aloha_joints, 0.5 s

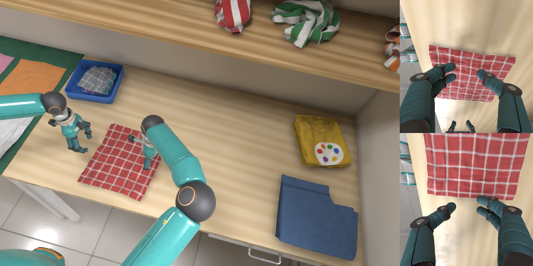R joints 137 61 -113 89 122 -67 41, 566 -157 898, -1 13 -99, 100 5 0, 38, tips 0 -28 146, 12 27 147, -12 27 147. L joints 131 56 -100 88 115 -71 -125, 565 100 904, 2 -13 -99, 100 3 1, 39, tips 0 28 146, 12 -28 147, -12 -27 147. Torso joints 380. Base. Camera 141 -401 1842, 53 8 -84, 25 -97 6
[2.293, 0.982, -1.751, 1.538, 2.006, -1.232, -2.174, 0.31, 0.000, 0.028, 0.146, 0.012, -0.028, 0.147, -0.012, -0.027, 0.147, 2.391, 1.066, -1.970, 1.546, 2.137, -1.161, 0.707, 0.30, 0.000, -0.028, 0.146, 0.012, 0.027, 0.147, -0.012, 0.027, 0.147, 0.380, 0.000, 0.000, 0.000]

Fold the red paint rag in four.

[2.288, 0.955, -1.749, 1.482, 2.031, -1.249, -2.204, 0.31, 0.000, 0.028, 0.146, 0.012, -0.028, 0.147, -0.012, -0.027, 0.147, 2.377, 1.042, -1.958, 1.495, 2.157, -1.185, 0.684, 0.30, 0.000, -0.028, 0.146, 0.012, 0.027, 0.147, -0.012, 0.026, 0.147, 0.380, 0.000, 0.000, 0.000]
